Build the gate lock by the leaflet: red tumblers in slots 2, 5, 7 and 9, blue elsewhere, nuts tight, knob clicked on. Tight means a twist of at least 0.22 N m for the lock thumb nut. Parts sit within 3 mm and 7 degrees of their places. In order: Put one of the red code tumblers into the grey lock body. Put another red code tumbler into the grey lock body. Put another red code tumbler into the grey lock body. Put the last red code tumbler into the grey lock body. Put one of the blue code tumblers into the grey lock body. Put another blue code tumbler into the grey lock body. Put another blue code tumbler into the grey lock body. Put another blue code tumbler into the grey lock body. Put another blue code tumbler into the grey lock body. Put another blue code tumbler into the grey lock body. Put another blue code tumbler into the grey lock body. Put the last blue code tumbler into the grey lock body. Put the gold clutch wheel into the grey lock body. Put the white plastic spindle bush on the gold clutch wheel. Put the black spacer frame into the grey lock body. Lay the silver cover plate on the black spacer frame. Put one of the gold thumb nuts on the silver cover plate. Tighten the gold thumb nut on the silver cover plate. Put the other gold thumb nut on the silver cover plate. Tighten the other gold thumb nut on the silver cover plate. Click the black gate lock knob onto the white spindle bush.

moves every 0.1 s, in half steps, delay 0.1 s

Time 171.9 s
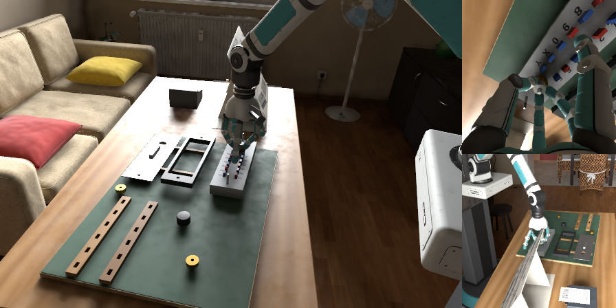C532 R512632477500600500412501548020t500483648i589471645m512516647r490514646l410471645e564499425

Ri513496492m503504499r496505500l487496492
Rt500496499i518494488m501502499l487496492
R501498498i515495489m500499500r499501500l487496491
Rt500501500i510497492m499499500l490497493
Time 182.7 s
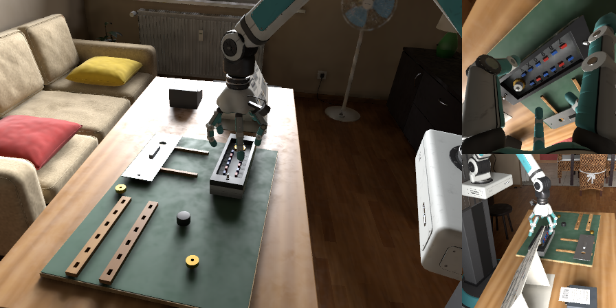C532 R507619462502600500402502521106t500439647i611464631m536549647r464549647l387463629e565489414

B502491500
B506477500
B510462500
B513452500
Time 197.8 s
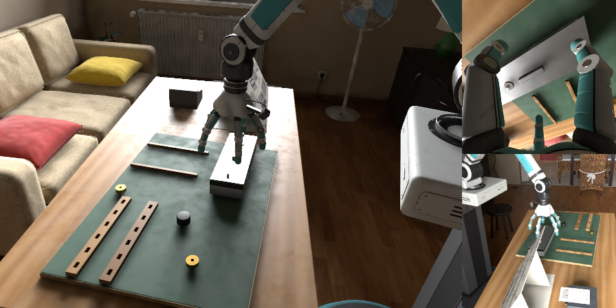C532 R500621459498600499400498499151t500419647i581474647m550569647r450569647l419473647e566485429

R428500469500436500500t500507500i490503500m494492500r506491500l510503500
R428500469500436500500t500505500i490503500m494492500r506492500l510504500
R428502469500436500500t500504500i490503500m494492500r506492500l510504500
R428502469500436500500t500504500i490503500m494491500r506491500l510504500
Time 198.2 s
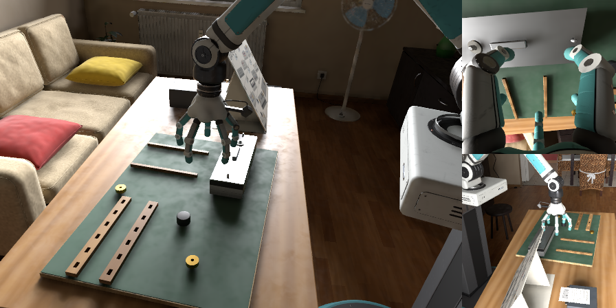C532 R482622451500600499415499448126t500428647i567478647m542557647r458557647l433478647e557492426

R428502469502436501500t500505500i489503500m494491500r506491500l511503500
R427500470502436501500t500506500i489503500m494491500r506491500l511503500
R427500470500436500500t500507500i489504500m493491500r507491500l511503500
R428502469499436502500t500508500i489504500m493491500r507491500l511504500
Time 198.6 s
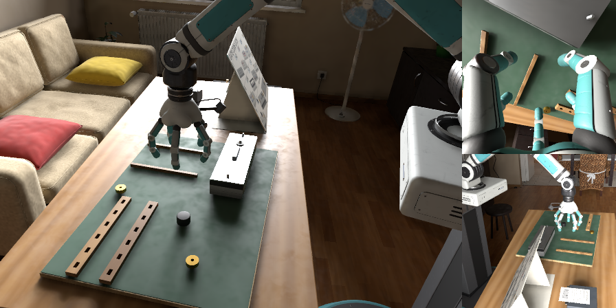C532 R468622445501600500443500418106t500435647i556482647m535548647r465548647l444482647e548501423

R428502469500436503500t500508500i489504500m493491500r507491500l511504500
R428500469502436501500t500508500i489504500m493491500r507491500l511504500
R428500469500436500500t500508500i489504500m493491500r507491500l511504500
R427502470499436502500t500509500i489504500m493490500r507490500l511504500
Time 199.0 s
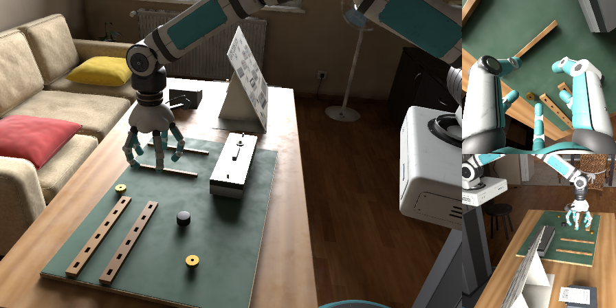C532 R452623438501600500488500401082t500445647i543486647m527537647r473537647l457486647e540513420

R427504470500434503500t500510500i489503500m493490500r507490500l512504500
R431508471500436503500t500511500i489503500m493490500r507490500l512503500
R447524476500452503500t500511500i494502500m496495500r504495500l505501500
R466542486499470502500t500511500i494502500m496495500r504495500l505501500
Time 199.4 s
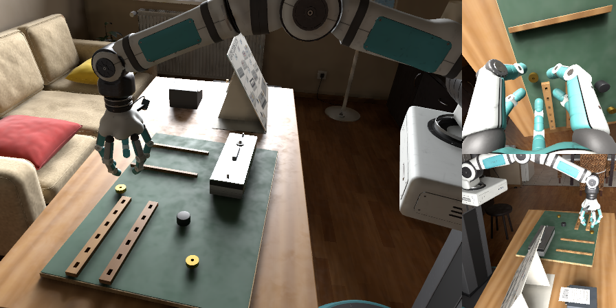C532 R437626432500600500532500405055t500458647i531490647m519526647r481527647l470490647e533531417

R484548495500486500500t500511500l503501500
R496544499t500502499i497501499m498497499r502497499l502501499
R503524500500500503500t500507497i490503496m494491496r507491496l510504496
Rt500503500i499500500m500499500r501499500l501500500
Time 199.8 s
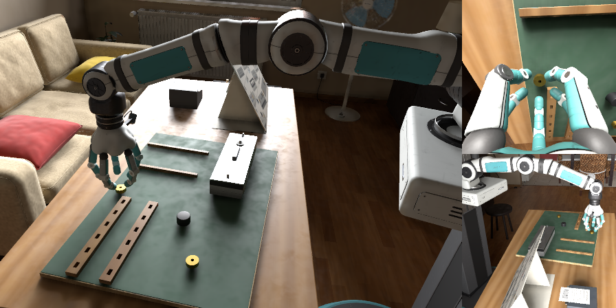C532 R435635431501600500538500407042t500467646i526492646m516522646r484522646l474492646e531542417

hold
Rt500502501
hold
Rr499501500l499500500
hold
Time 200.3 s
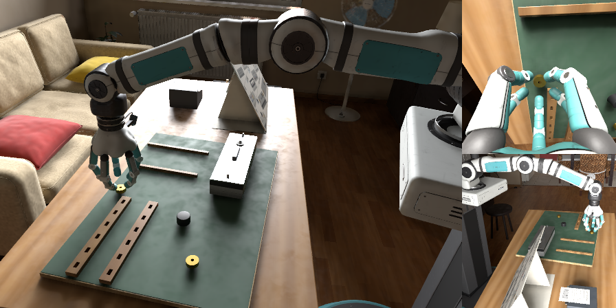C532 R435635431500600500538500407041t500471646i526491647m517522647r483523647l473491646e531541417

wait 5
R506510499
R507522501t500501500i498501500m498498500r501498500l501500500
R506526499t500505500i495502500m496496500r503495500l504501500
R503520500m496495500
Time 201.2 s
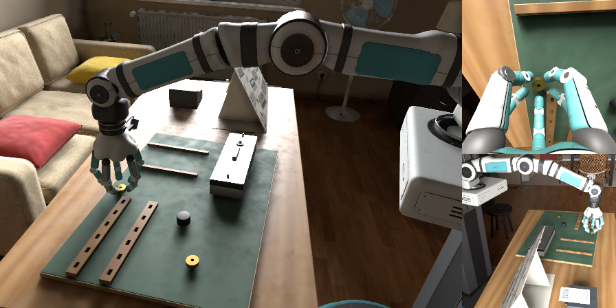C532 R435639431500600500538500407037t500473646i525492647m515521647r484522647l474491646e531543417

R504512501t500505500i495502499m496495499r503495499l504502500
Rt500505500i495502499m497495499r504495499l504502500
Rt500505500i495501500m497495500r503496500l504502500
Rt500505500i496501500m497496500r503496500l505501500
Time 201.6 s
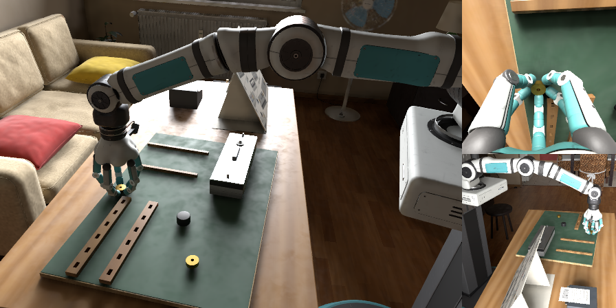C532 R435641431500600500538500407024t500479647i519494646m511515647r488516647l479493647e531544417

Rt500505500i500499500m497496500r500501500l505501500
Rt500499500i501500500m500500499l505501500
Rt500504497i494502497m496494496r505494496l505502497
Rt500508495i488504494m492489493r508489494l510503494
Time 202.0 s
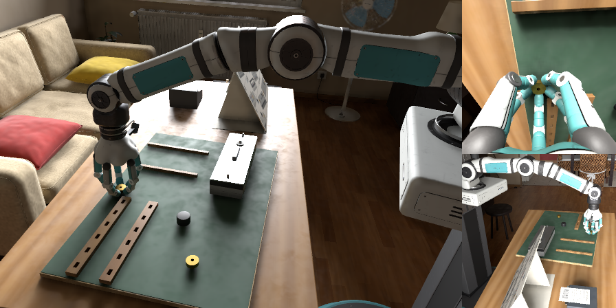C532 R435641431500600500538500407023t500480647i519494647m511515647r488517647l481494647e531544417

hold
hold
R502474501m493491494l510503495
R502448501
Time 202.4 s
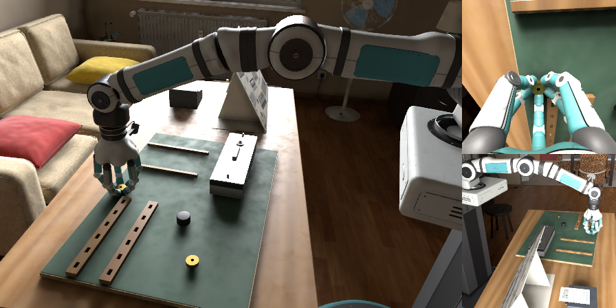C532 R435640431500600500538500407020t500481646i518494646m510514647r489515646l482494646e531543417

R504422501t500508496m492490493l511503494
R511414506500498500500
R534426524500496500500
R562452544500494500500
